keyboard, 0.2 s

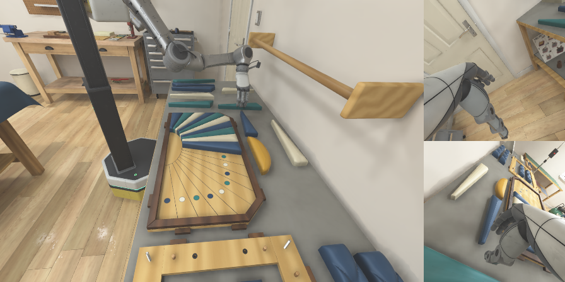R 182 400 877, 0 100 9, -3 9 -100, 48, tips 13 18 134, 25 83 135, 6 83 136, -11 83 131. L -407 323 1707, 0 100 0, -98 0 -18, 104, tips 9 10 133, 25 -112 135, 6 -113 135, -11 -113 131. Base. Camera 1296, 3 61 79, 100 -5 0

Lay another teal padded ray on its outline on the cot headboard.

R> d16 f1 w40 k3 q1
